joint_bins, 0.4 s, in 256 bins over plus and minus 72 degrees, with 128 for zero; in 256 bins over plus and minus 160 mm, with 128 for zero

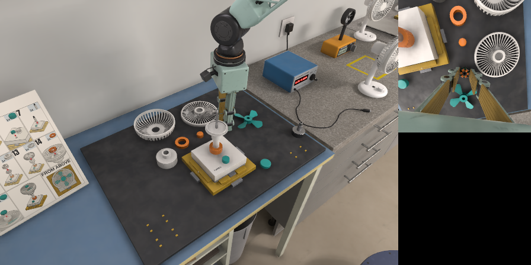R joints 67 46 89 0 45 134, 369 -791 40, 0 0 -100, -35 -94 0, 33. Torso joints 53. Camera 850 -235 689, -40 -60 -69, -82 57 -2

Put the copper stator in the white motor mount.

127 125 128 128 132 129 44 128
